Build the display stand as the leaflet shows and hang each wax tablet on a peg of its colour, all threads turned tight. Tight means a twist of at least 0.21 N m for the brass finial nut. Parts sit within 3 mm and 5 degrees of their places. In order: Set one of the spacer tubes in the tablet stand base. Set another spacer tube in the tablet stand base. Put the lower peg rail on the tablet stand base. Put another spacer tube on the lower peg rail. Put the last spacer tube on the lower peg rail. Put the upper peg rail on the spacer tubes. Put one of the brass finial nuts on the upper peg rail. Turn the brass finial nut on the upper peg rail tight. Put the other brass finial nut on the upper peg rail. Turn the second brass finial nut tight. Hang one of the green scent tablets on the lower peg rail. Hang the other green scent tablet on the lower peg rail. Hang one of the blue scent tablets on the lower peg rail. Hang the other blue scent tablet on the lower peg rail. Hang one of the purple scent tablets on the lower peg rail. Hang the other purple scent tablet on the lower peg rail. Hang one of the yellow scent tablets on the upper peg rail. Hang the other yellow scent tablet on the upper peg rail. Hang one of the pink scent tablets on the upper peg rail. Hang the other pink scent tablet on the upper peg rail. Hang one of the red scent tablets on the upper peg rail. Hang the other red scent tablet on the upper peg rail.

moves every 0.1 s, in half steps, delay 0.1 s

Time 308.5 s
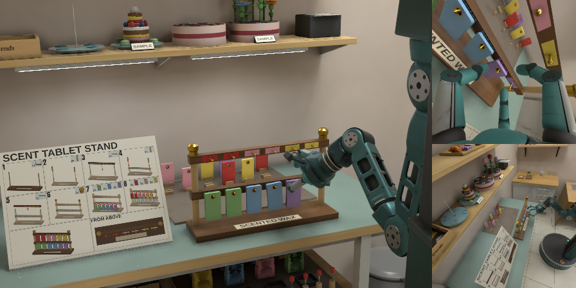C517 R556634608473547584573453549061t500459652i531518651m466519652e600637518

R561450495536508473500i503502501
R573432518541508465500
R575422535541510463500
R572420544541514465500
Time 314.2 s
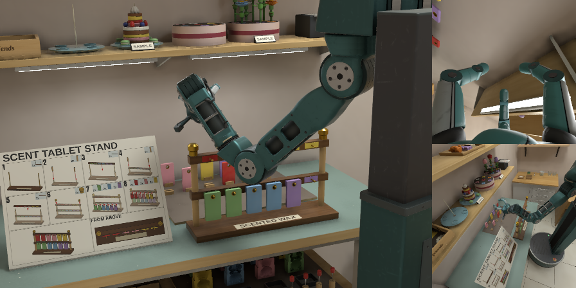C517 R485589663505505600473404507064t500460652i535520653m466520652e521614577

R499564584456500454500
R516576590456488461500
R530582588458480469500
R540584584463472475500
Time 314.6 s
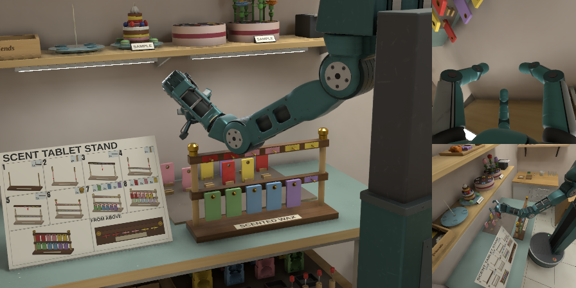C517 R486604681510532594443425532064t500460652i535520653m466520652e515598590

R545584583467466478500
R549584578472460477500
R549584574476454474500
R547586570481448475500
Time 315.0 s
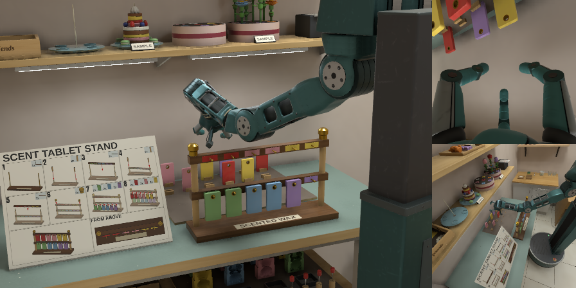C517 R495623698495553585422445529064t500460652i535520653m466520652e523594602

R542584562485444476500
R531570543489452481500
R518548527492466490500
R507526512496482495500
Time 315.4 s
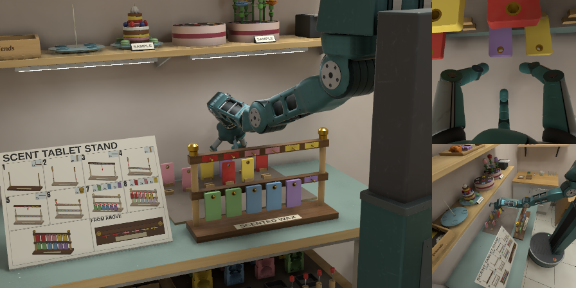C517 R503639710475564573408461503064t500460652i535520653m466520652e532591610

hold
R500500500
hold
R500502500
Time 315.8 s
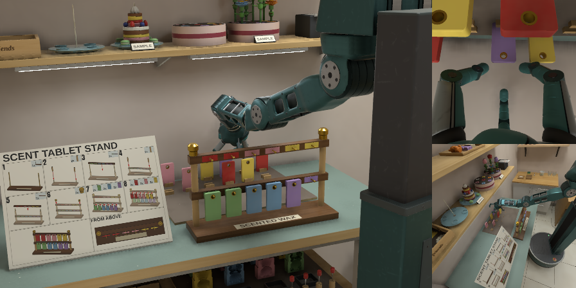C517 R503641710472565571407462499064t500460652i535520653m466520652e533589612

R500516500502500501500
R500532500505500503500
R500538500508500503500
R500536500508500503500t500501500i498499500m501499500
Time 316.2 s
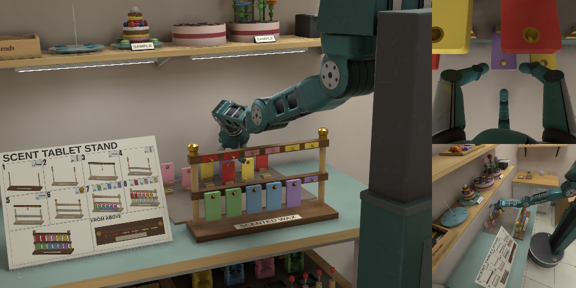C517 R503646711472563572408461498064t500460652i535520653m466520652e534589611

R500522500t500505500i495497500m504498500
R500508500
Rt500505500i495497500m504498500
Rt500504500i496498500m504498500
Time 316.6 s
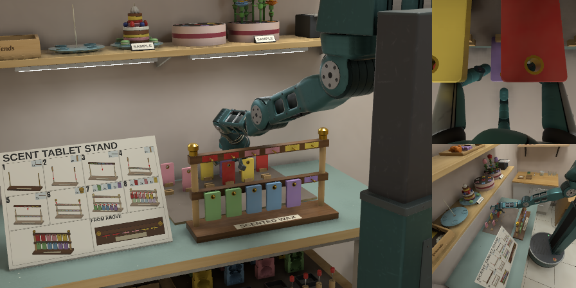C517 R503650711471561574408460497055t500464652i531518653m469518652e534589612

Rt500501500i498499499m501499500
Rt500504499i494496498m505497499
Rt500506498i491495497m507496498
R500498500
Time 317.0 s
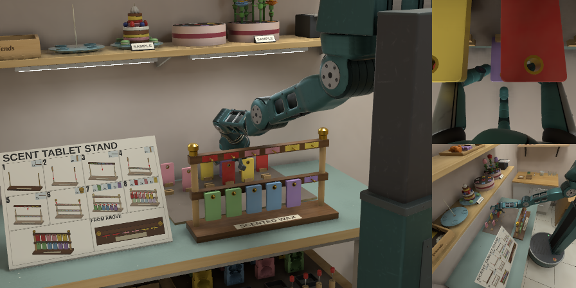C517 R503650711471561574408460497051t500465652i529517652m472516652e533589612

R500486500498500499500t500508498i491495497m505497498
R500470500494500498500
R498446492493502493500
R498424482496506485500
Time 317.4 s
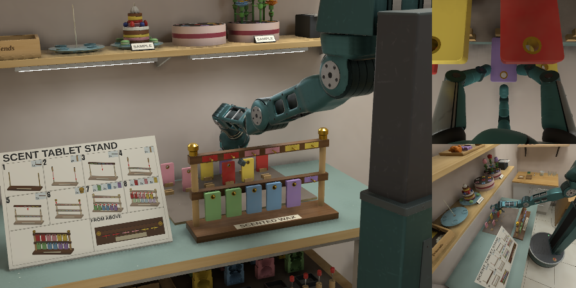C517 R503645711472563572408461498045t500466652i529517652m478512650e534589611

R495410461498510477500
R493398442503512471500
R489396430507510471500
R488398425508508474500
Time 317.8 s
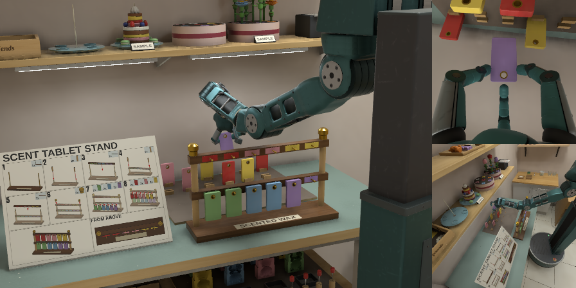C517 R502625701489567574403478505045t500466652i529517652m479512650e529593606

R489400423509508480500
R490402421513506485500
R493406418518504488500
R498408414520502492500
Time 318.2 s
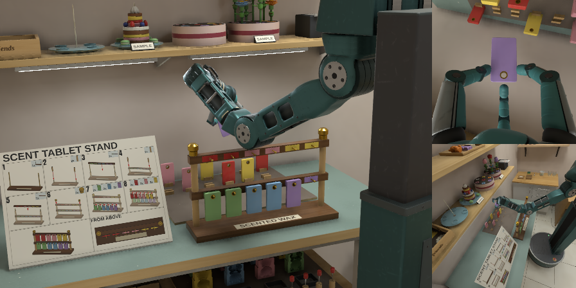C517 R500603684500561579401491508045t500466652i529517652m479512650e522598598

R510410413524500500500
R526416411528500509500
R546430420533500522500
R568444435539498536500
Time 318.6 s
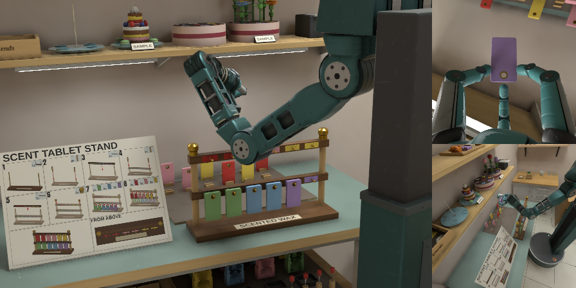C517 R504584665498545589401486505045t500466652i529517652m479512650e519605588

R586456462543492548500
R597464488544486556500
R598470508541480557500
R591472518536476551500
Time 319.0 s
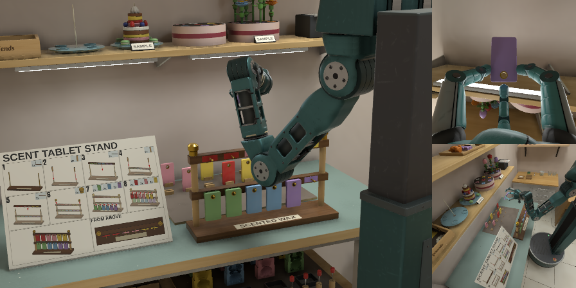C517 R522574659480512597414451488045t500466652i529517652m479512650e532618582

R573478517526478537500
R552484513517482526500
R526492508510488514500
R508498503
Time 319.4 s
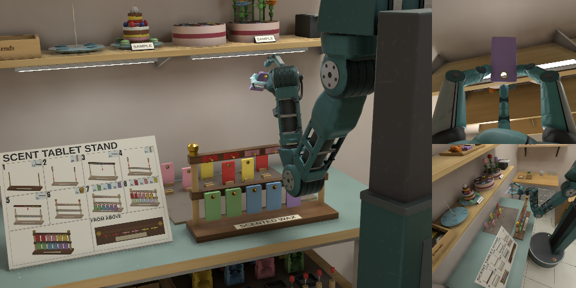C517 R536569662465488593432435466045t500466652i529517652m479512650e552626582

hold
hold
hold
hold
B497500500
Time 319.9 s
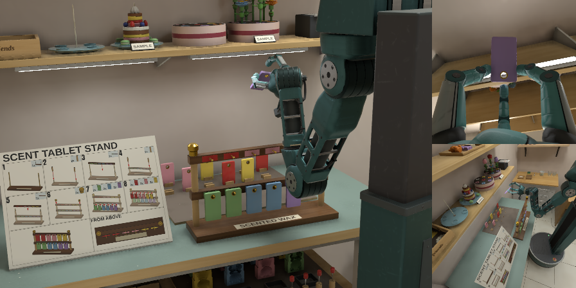C517 R536569662464487592433435465045t500466652i529517652m479512650e554627582

B487500500
B473500499
B459500498
B449500497
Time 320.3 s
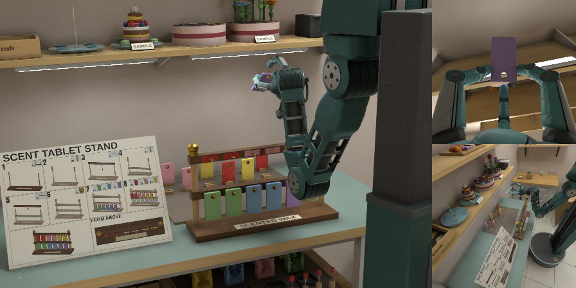C517 R538570659464487592433435465045t500466652i529517652m479512650e557627577

B445500497
B447500498
B456500498
B469500499
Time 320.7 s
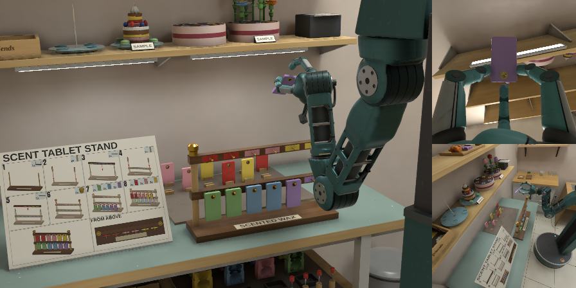C517 R553568638465486593433435465045t500466652i529517652m479512650e569627558

B484500499
hold
hold
hold
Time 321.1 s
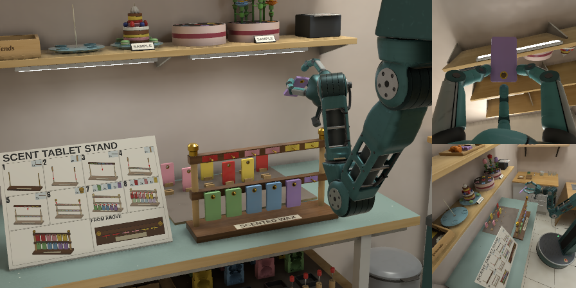C517 R558568631465487593433435465045t500466652i529517652m479512650e575627551

hold
hold
hold
hold
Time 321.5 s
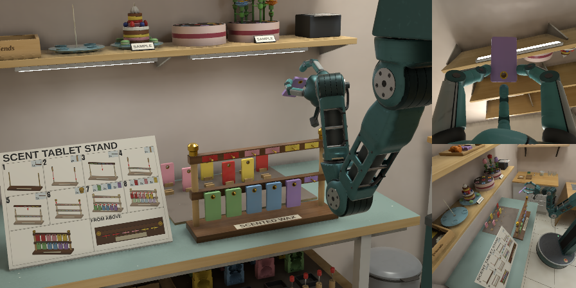C517 R557569631465487593433435465045t500466652i529517652m479512650e574627551

hold
hold
R501512488497510493500
R501526474493520486500
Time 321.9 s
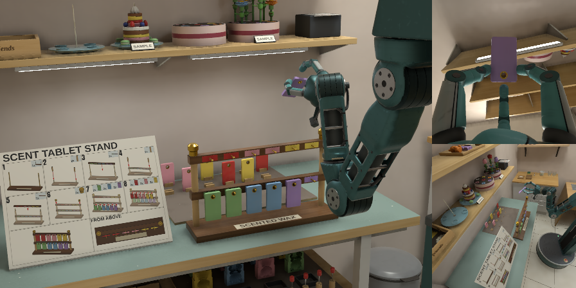C517 R557569632465487593433435465045t500466652i529517652m479512650e574627551

R501542455488530475500
R505552438482538466500
R509564422478538464500i492494498
R511574411477532466500
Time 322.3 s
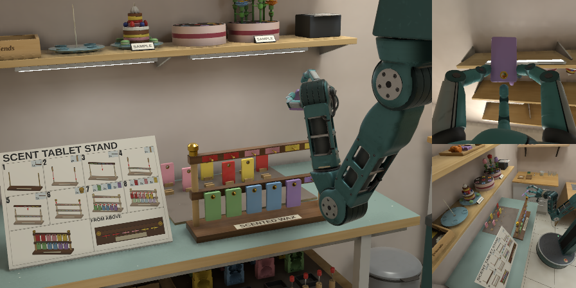C517 R558578622484500599417446487045t500466652i529517652m479512650e568629542

R513590420476518472500
R512604438476504479500
R516614465474492488500
R519620489474484495500
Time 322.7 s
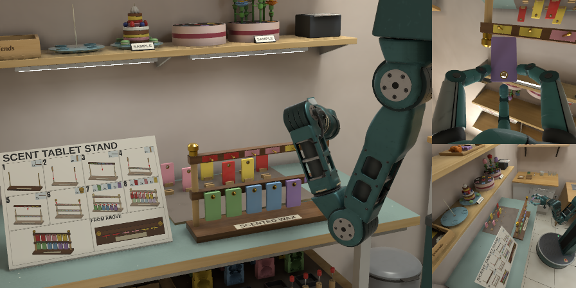C517 R561597606500519598407465507045t500466652i529517653m479512650e573635526

R523620508474482499500
R523620523473480504500
R521612538472480513500
R517598547475482517500
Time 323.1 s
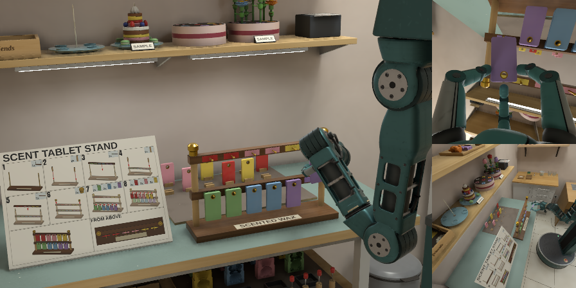C517 R566624606488537592406467501045t500466652i529517653m479512650e589638513

R509566547481486514500
R504534541488490511500
R501512524
hold
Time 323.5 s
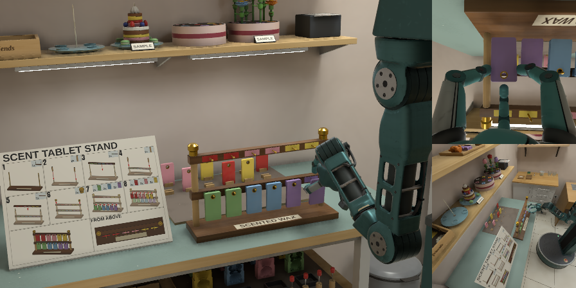C517 R568640616473548584410457496045t500466652i529517653m479512650e589638514

hold
R500498500
R499500502500498500500
R497502508500496500500
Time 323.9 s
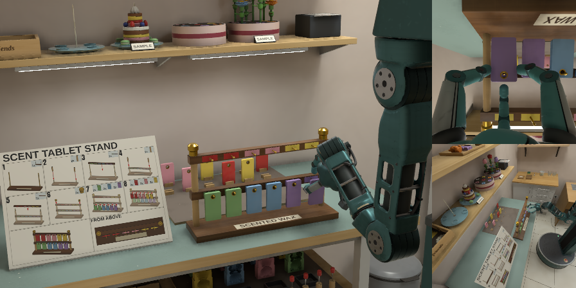C517 R568640616473548583410456496045t500466652i529517653m479512650e589638515

R494502516498494499500
R493500522
R492500523500498500500
R493502522
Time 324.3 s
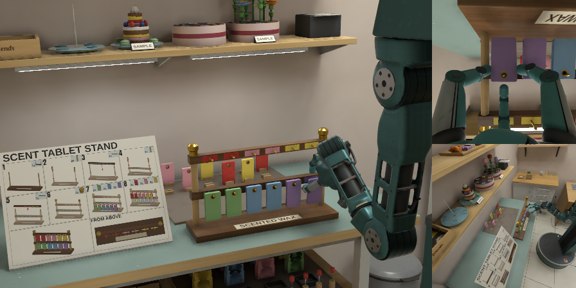C517 R566641620470549582410456493045t500466652i529517653m479512650e588638517

R496504517
R499502509
hold
hold
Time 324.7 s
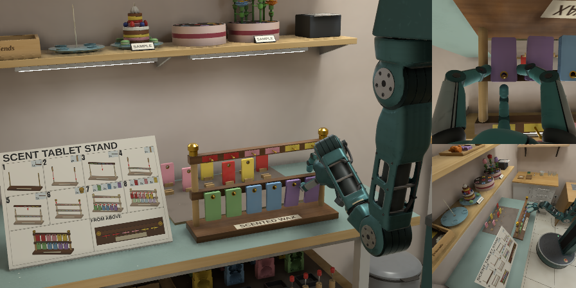C517 R565641623470549582410456493045t500466652i529517653m479512650e587637520

hold
hold
Rt500506498i493495497
Rt500503499i497498499
Rt500499500i501500500
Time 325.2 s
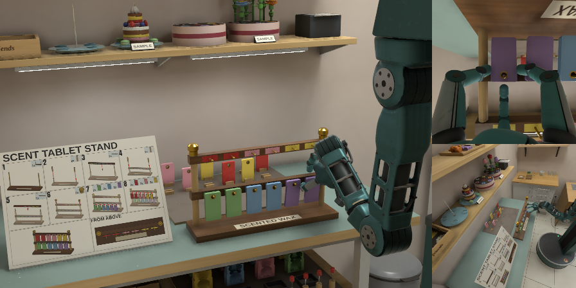C517 R565641623470549582410456493045t500466652i529517653m479512650e587637520

Rt500499500m499501500
Rt500498500i501501500m498501500
Rt500498500i502501500m497502500
Rt500498500
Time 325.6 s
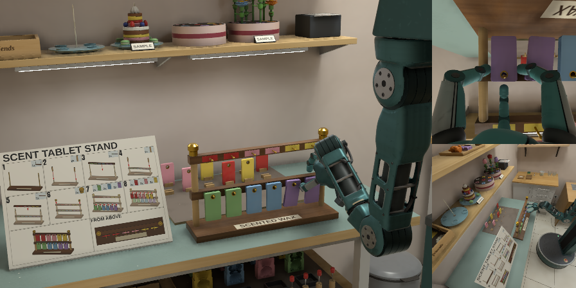C517 R565641623470548582410456493048t500465652i530518653m478513650e587637520

Ri502501500
R500498500t500501500
R504490486
R512478467t500499500i501501500m499501500
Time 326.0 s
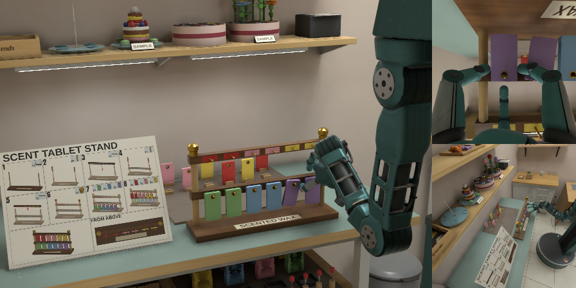C517 R565641623470549582410456493052t500463652i532519653m476514650e587637520

R519468450504500501500t500497500i503502500m493504502
R524460439508502503500t500496500m491505502
R525458445520504506500i502501500m492505502
R522452459536508512500m495503501
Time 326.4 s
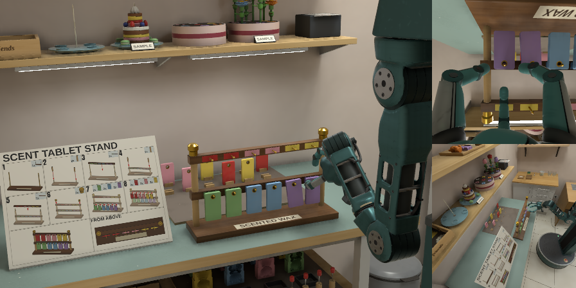C517 R569635613470546584411456492059t500461652i534520653m471517651e590638513

R514428483548506510500
R504400508558504507500
R502384530555504503500
R503380543549506499500
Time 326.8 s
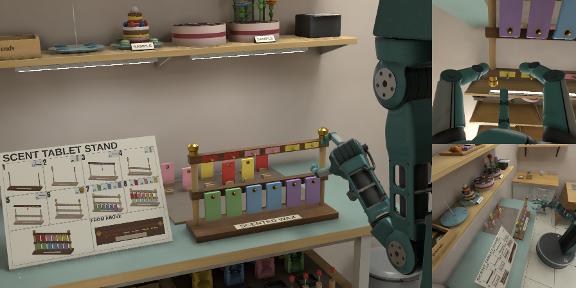C517 R573618609472513595413454480064t500460652i535520653m466520652e596637499

R511380553540508498500
R517384554533508498500
R522382553528508497500
R523384552523508498500
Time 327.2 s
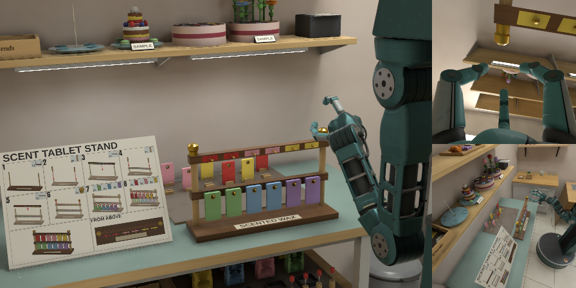C517 R575591620476484596411463472064t500460652i535520653m466520652e590638513

R524384550517506499500
R523388544514504500500
R521410530511500502500
R514438519506500502500
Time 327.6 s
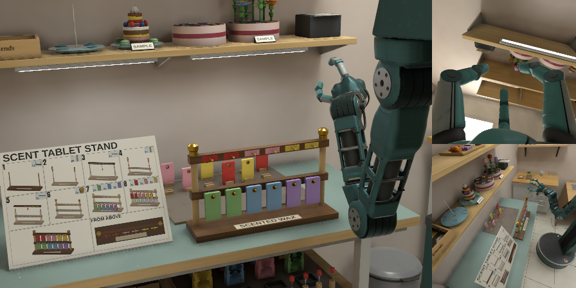C517 R580565630480470593410468470064t500460652i535520653m466520652e584633539

R507466507
R502488501
hold
hold
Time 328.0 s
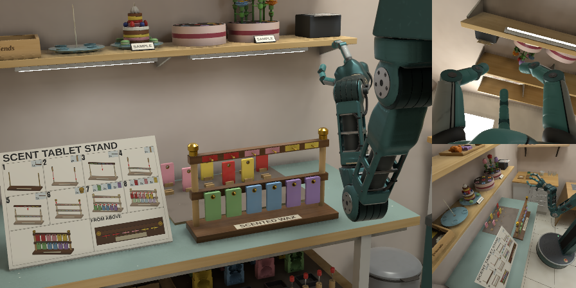C517 R582556633480468593410468470064t500460652i535520653m466520652e583630548

hold
B498500505
B495500515
B490500528
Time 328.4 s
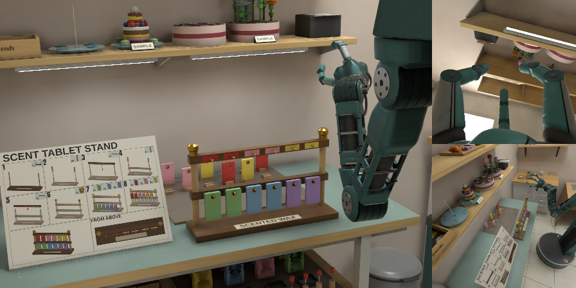C517 R581556633479468592410468469064t500460652i535520653m466520652e583630548

B486500540
B483499551
R500498497 B479499560
R498500499500498500500 B476499566
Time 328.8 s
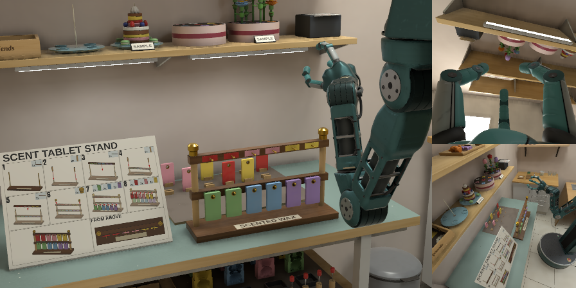C517 R567556623467468589415468457064t500460652i535520653m466520652e580630541

B475498571
B474498576
R499500498 B473498576
B474498574
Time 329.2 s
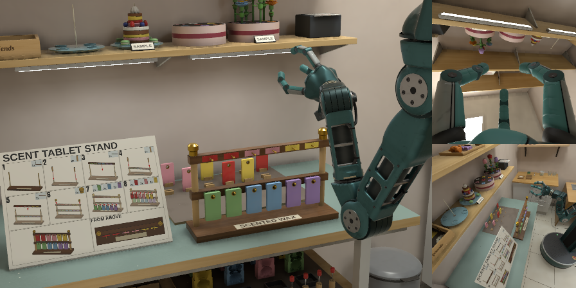C517 R546556604448468579427468439064t500460652i535520653m466520652e578630527

B475498572
B477498566
R499500503 B479499559
B482499551
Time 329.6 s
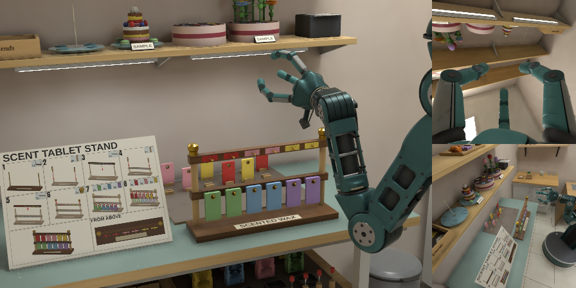C517 R531556581432468566442468425064t500460652i535520653m466520652e579630512

B485499541
R501500502 B489499530
B494499518
R499502504 B500500507
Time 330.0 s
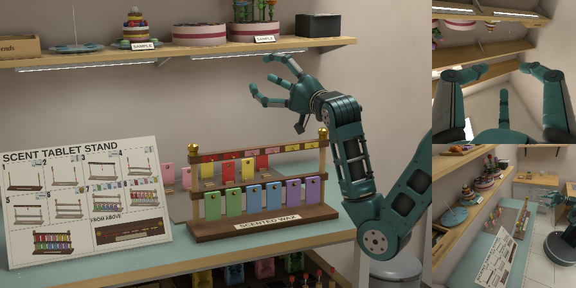C517 R526556568426468558450468419064t500460652i535520653m466520652e581630504

R499502504500502500500 B508500503
R497502503 B520500506
B532500511
B543500517
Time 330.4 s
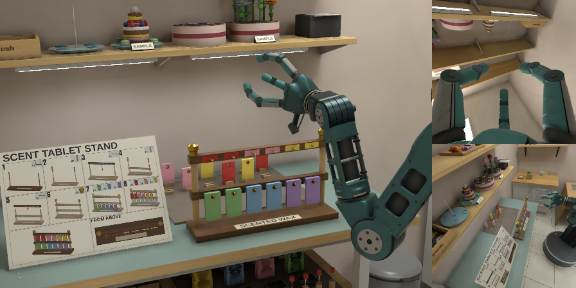C517 R521556568425467558451468419064t500460652i535520653m466520652e577630504

B552501520
B558501522
B562501521
B563501520
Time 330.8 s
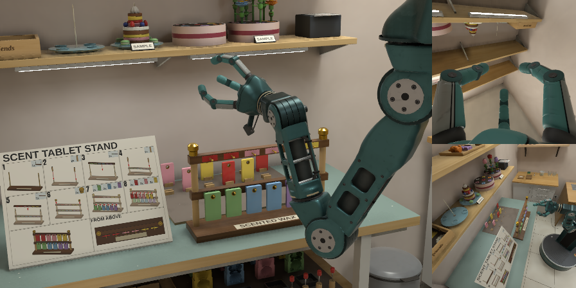C517 R492556569422468553456468416064t500460652i535520653m466520652e555630507

R500500498 B563501521
B559501519
R502500500 B552501517
B543501514
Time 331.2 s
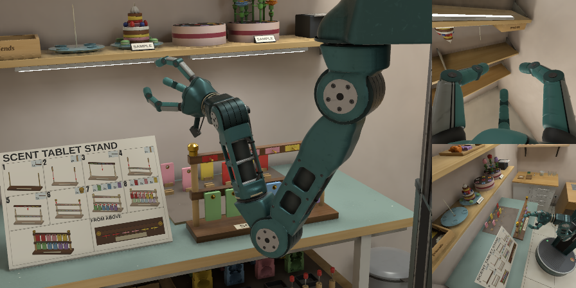C517 R460557568419468549461468414064t500460652i535520653m466520652e527630510

R508496499 B533501511
B521500506
B509500501
B503500495
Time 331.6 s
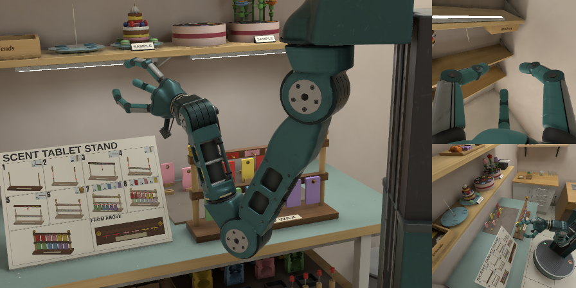C517 R445557566417468546463468412064t500460652i535520653m466520652e511630511

B503500485
B506500473
R496502503 B510500462
B513500453
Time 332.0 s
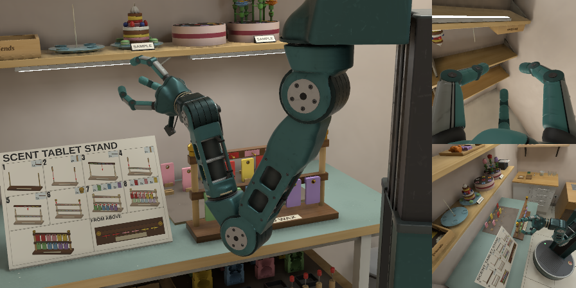C517 R448556571419467549460468414064t500460652i535520653m466520652e510630513

R499502504 B515500445
B516499438
B518499431
B520499427
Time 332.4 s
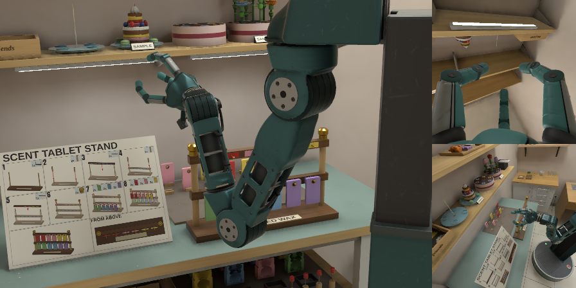C517 R458556593430467564445468423064t500460652i535520653m466520652e508630523

B521499425
R498500501 B521499421
B521499421
B521499422
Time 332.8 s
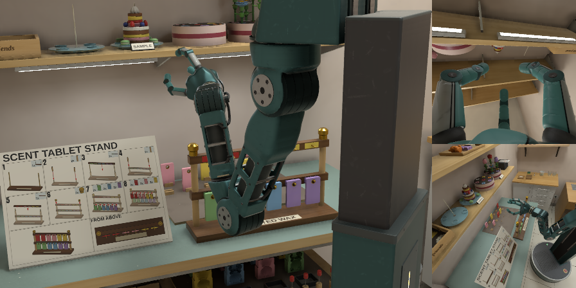C517 R476556617447468578428468438064t500460652i535520653m466520652e509630536

B520499425
B519499429
B517499436
B515499443
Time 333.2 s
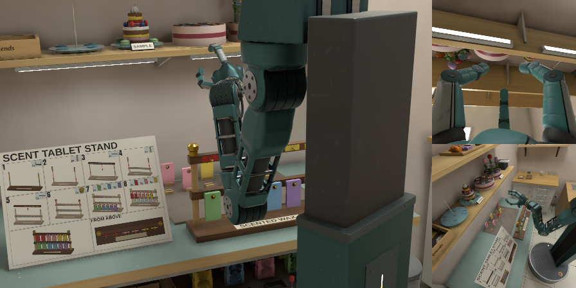C517 R498556635465468588416468455064t500460652i535520653m466520652e512630549

B513499451
B511499460
R498500499 B508499471
B505500483
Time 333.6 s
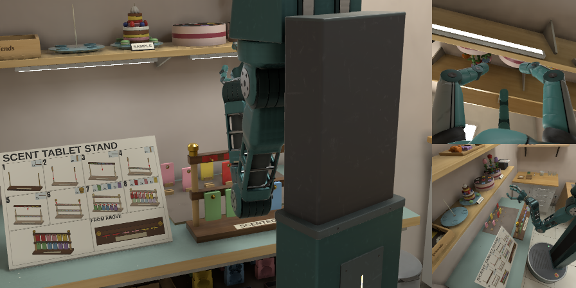C517 R514556643478468592411468468064t500460652i535520653m466520652e516630558

R497500498 B502500493
hold
hold
hold
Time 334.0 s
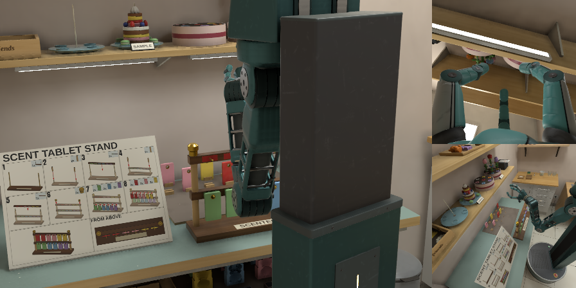C517 R516556644480468592410468469064t500460652i535520653m466520652e517630559

hold
R501516517490490501500
R500532536478480500500
R500554558460468502500
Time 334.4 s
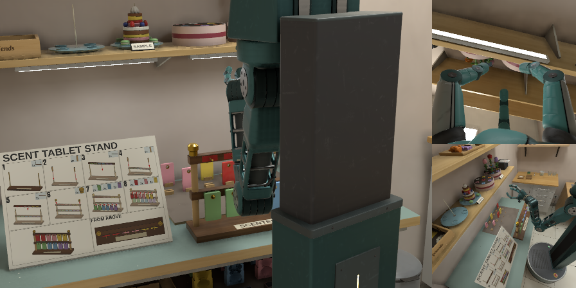C517 R515559647475472593412466467064t500460652i535520653m466520652e518629560

R497574577446458505500
R496584589433454506500
R495586590429458505500
R489584589432468505500
